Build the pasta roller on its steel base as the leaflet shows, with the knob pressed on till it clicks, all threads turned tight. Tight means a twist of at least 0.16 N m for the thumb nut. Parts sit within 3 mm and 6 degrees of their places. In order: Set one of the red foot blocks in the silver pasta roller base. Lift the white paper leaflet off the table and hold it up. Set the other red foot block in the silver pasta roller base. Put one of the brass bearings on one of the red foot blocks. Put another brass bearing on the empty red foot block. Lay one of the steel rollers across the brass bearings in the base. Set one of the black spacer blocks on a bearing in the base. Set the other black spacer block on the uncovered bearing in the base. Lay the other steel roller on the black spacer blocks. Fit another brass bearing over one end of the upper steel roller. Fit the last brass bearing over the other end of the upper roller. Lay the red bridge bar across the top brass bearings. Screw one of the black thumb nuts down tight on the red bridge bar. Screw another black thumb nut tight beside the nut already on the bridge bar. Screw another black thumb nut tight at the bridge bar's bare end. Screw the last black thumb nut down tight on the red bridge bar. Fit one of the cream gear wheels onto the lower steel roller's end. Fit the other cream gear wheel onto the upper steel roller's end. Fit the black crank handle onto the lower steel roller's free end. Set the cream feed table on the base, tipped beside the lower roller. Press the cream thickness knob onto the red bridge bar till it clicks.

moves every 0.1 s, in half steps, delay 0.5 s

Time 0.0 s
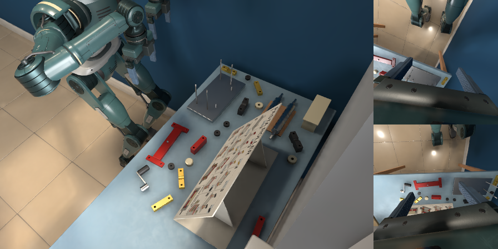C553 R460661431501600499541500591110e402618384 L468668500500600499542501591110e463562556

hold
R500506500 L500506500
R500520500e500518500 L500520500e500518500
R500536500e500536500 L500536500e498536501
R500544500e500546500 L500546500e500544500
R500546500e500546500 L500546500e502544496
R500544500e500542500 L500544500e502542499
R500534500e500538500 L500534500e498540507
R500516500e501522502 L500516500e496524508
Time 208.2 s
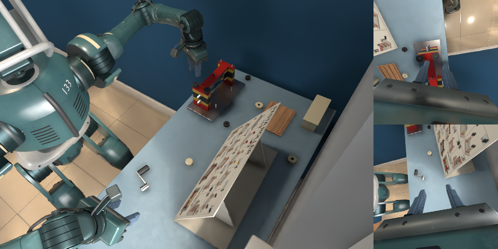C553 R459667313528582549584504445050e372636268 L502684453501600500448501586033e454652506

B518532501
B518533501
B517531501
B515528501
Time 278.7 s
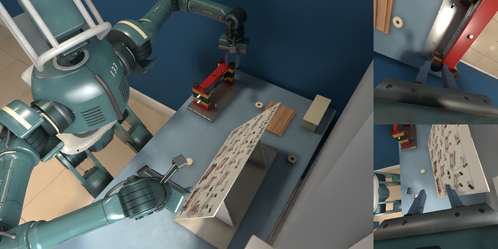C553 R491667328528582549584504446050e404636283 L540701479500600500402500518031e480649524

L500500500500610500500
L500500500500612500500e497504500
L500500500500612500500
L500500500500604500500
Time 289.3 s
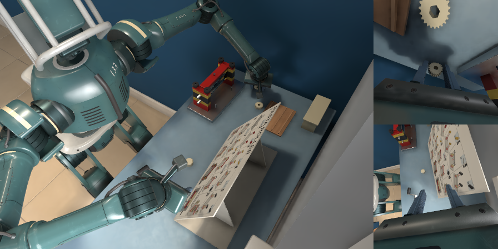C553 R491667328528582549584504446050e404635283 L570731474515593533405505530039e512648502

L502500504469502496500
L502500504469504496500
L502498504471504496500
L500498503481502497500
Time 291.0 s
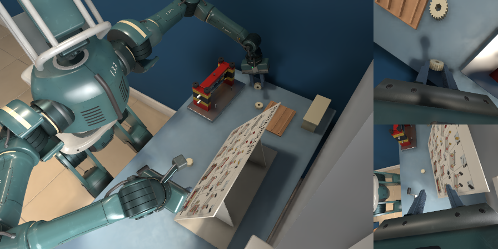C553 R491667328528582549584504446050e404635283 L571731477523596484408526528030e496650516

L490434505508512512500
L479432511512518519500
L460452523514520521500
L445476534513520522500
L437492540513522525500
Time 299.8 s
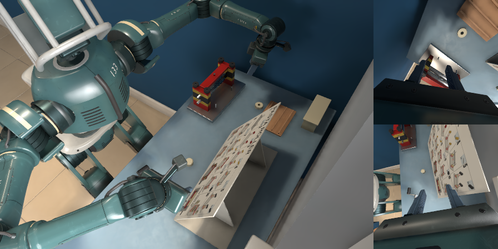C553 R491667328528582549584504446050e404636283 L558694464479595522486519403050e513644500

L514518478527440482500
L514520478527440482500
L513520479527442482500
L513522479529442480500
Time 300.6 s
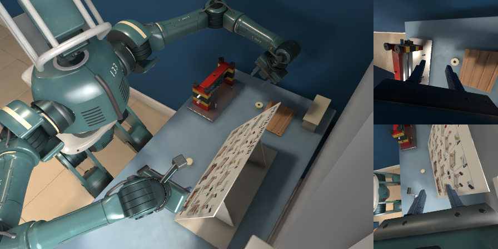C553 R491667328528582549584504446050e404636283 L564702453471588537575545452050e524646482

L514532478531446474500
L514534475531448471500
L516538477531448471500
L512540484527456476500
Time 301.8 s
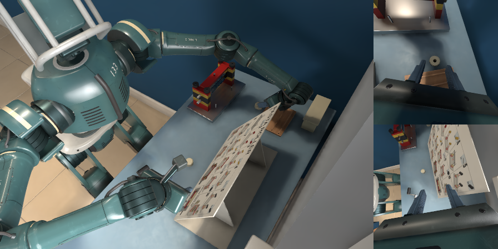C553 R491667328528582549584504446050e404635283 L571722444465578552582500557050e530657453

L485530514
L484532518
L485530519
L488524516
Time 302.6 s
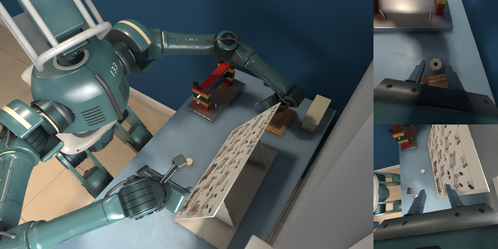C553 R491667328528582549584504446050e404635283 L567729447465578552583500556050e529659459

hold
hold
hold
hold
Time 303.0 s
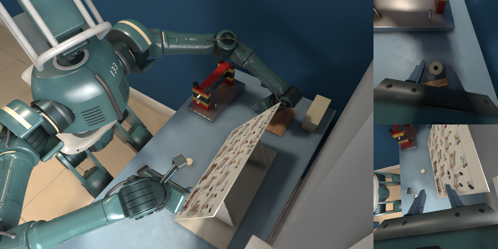C553 R491667328528582549584504446050e404635283 L566731449465578552583500556050e529660460

hold
hold
hold
L494484497490504505500
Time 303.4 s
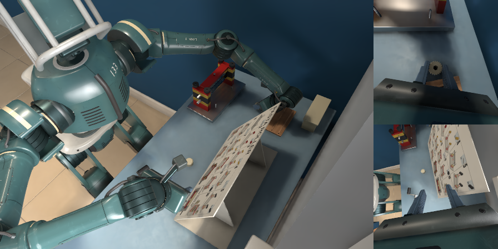C553 R491667328528582549584504446050e404635283 L566731449465578552583500556030e529660460

L487472494475510510500
L481478488457518515500
L478492486442524520500
L477500484434528519500
L477500484433530515500
L479498484434530511500
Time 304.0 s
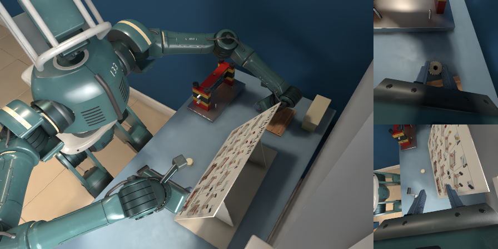C553 R491667328528582549584504446050e404635283 L566729448464580548584505554030e529657465

L479498484432530506500
L481500483431530502500
L482498484432530498500
L481496485432530495500
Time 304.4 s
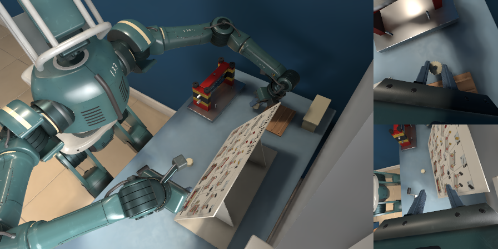C553 R491667328528582549584504446050e404635283 L561727445460590518590535528030e524656480

L479496484432528492500
L478496486431526489500
L478498486434522487500
L481508488448516486500
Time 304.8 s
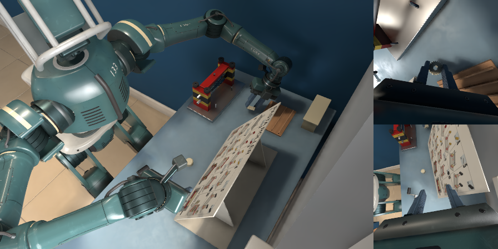C553 R491667328528582549584504446050e404635283 L556726441457587476590539481030e519657491

L485516492464510489500
L491512498481506494500
L496506499
hold
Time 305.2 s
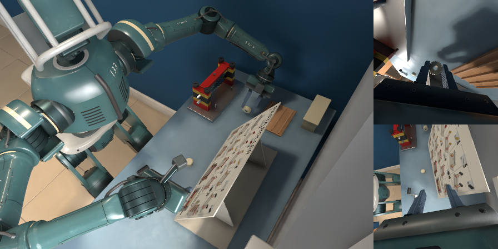C553 R491667328528582549584504446050e404635283 L552726438456570444585513449030e513659499

hold
hold
L501512501
L501524501
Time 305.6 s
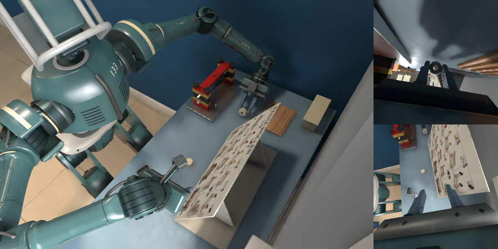C553 R491667328528582549584504446050e404635283 L550728437457562435583500444030e512660500

L500518503
hold
hold
hold
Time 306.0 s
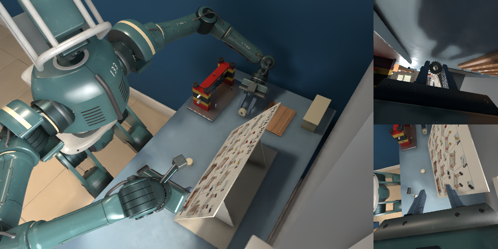C553 R491667328528582549584504446050e404635283 L550729437457563435583500444030e512661499

L500504500
L500502500501500499510
L500502500501500499508
L500500500
hold
L500498500501500499500
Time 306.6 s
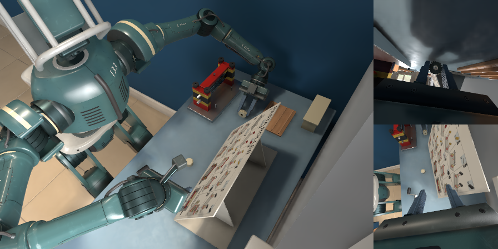C553 R491667328528582549584504446050e404635283 L550731437456562435583500444030e513662499

L499498499509498490500
L499498499519496479500
L500498497524496473500
L500500497525496472500
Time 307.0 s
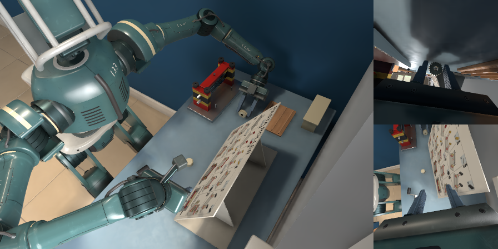C553 R491667328528582549584504446050e404635283 L550731437457563435583499444038e512662499

L500500497525496472500
L499500499524496473500
L499500499524494473500
L500500497525496472500
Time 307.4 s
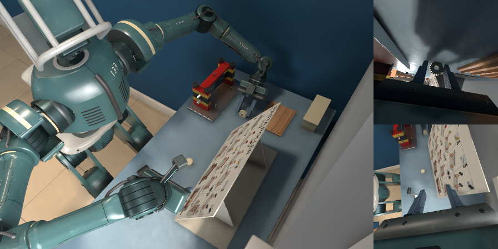C553 R491667328528582549584504446050e404635283 L549731437465573441584496445038e510657503

L500500497525496472500
L500500497524496473500
L500500497524496473500
L500500497525494472500
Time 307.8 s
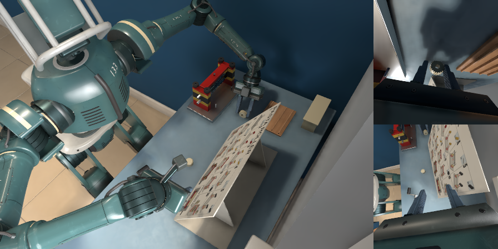C553 R491667328528582549584504446050e404635283 L549731436486590458584488447038e506653507

L500500497525494472500
L500500497524496473500
L500500500513498482500
hold
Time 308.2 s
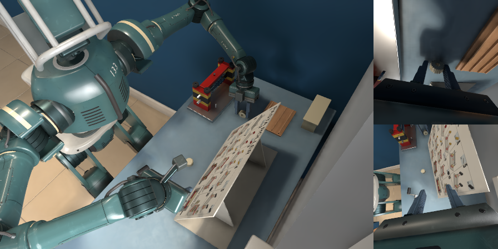C553 R491667328528582549584504446050e404635283 L549731435507597476582481446038e506652508

hold
hold
L503502500511498512500e519502482
L503502500518498525500
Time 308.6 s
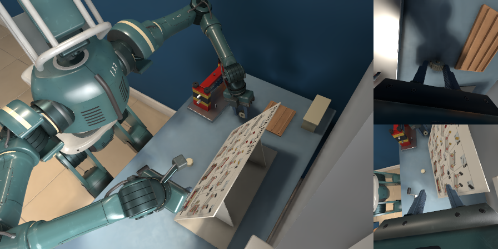C553 R491667328528582549584504446050e404635283 L548731435524597491580475445038e508654506

L503500500521500530500
L500502500520500529500
L500500497512500516500
hold
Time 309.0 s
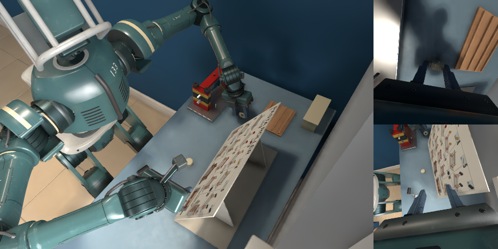C553 R491667328528582549584504446050e404636283 L548731435524597493580476446038e509654504

hold
L500500503500500500482
hold
hold
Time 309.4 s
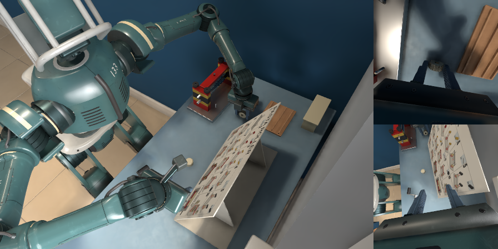C553 R491667328528582549584504446050e404636283 L549731435504600507583500444038e516657496

hold
hold
hold
L505476507500508500500
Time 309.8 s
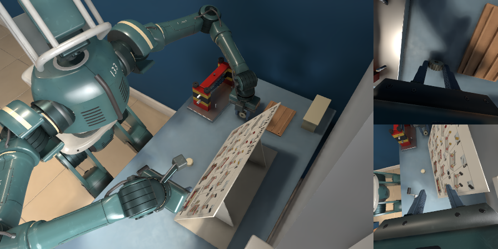C553 R491667328528582549584504446050e404636283 L549731435503600508583502444030e516657496

L511450515499518501500
L520436529497538503500
L528434541499556504500
L532436545499564504500
L531442544497568503500
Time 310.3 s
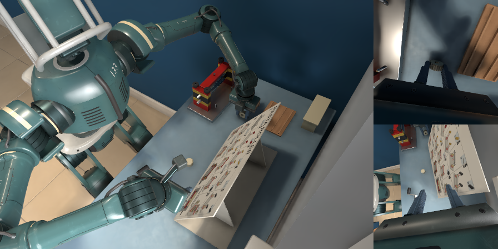C553 R491667328528582549584504446050e404636283 L549729436503600508582502442030e515656497

L529446540497568503500
L528450538497568503500
L525452536499568501500
L523454537497568500500
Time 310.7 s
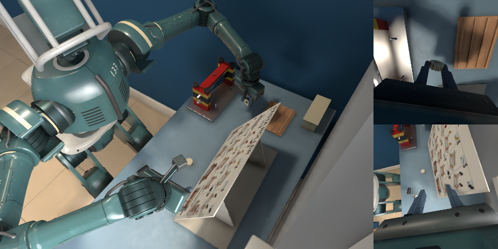C553 R491667328528582549584504446050e404636283 L555715444503600505555502416030e511652503

L522456538497566500500
L522458538497566500500
L516464542499568499500
L510472546497568497500
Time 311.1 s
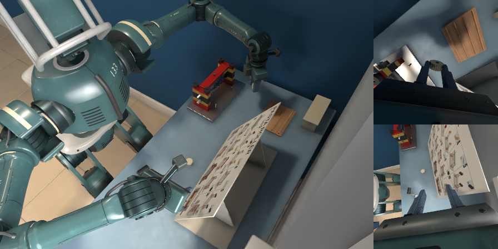C553 R491667328528582549584504446050e404636283 L560703452503600501506501400030e508649506

L494484548497568497500
L477496549497568497500
L466500550498568496500
L462500549498568496500
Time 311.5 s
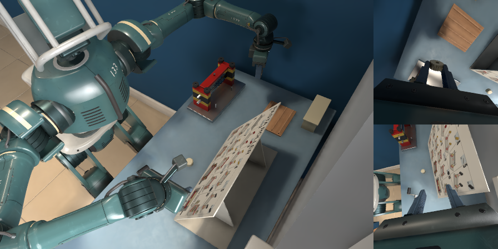C553 R491667328528582549584504446050e404636283 L565694461503600497456499410030e505648509

L462500549498566496500e448498534
L460502547497566497500e446502530
L459502549497568495500e442500529
L457504550497568495500e439496526
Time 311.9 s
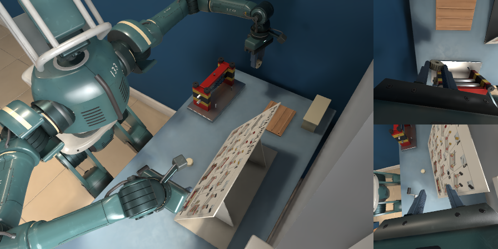C553 R491667328528582549584504446050e404636283 L561692472504600493418499443030e496646516

L456512552497568495500e439500523
L459524552498566493500e439502520
L469550537497566492500e453502514
L481570521497562492500e475504507
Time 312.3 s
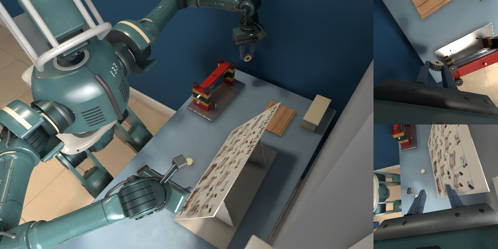C553 R491667328528582549584504446050e404636283 L552692483504599490400503491030e484646523

L492570506500546494500
L499556499500528494500
L500530497500512497500
L500508500
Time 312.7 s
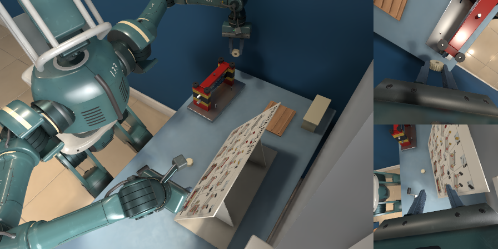C553 R491667328528582549584504446050e404636283 L543701494504599485411510545030e471646527

L500500500
hold
hold
L498500496
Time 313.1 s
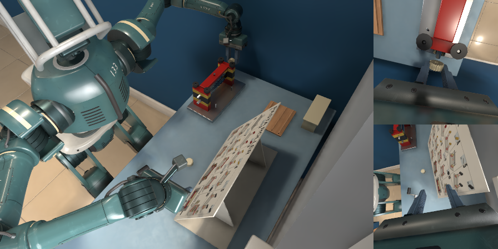C553 R491667328528582549584504446050e404635283 L543710494504599484421513560030e470646527

L495500490499502499500
L494498489
L495498490
L495500493
L495500493
hold
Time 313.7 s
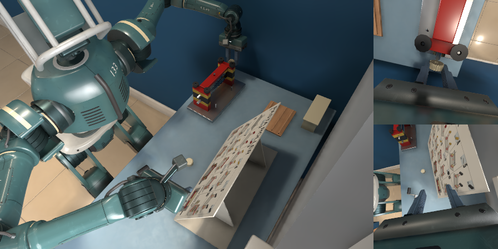C553 R491667328528582549584504446050e404635283 L542711493504599484421513561030e470646527

L497500495
hold
hold
hold
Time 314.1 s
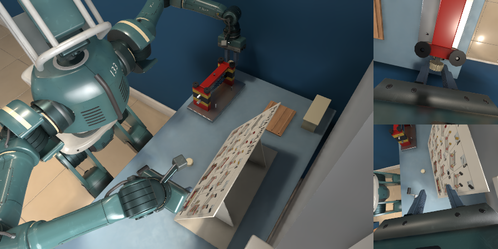C553 R491667328528582549584504446050e404635283 L541710491504599484422513561030e470646527

L498500496
L494500492
hold
hold
hold
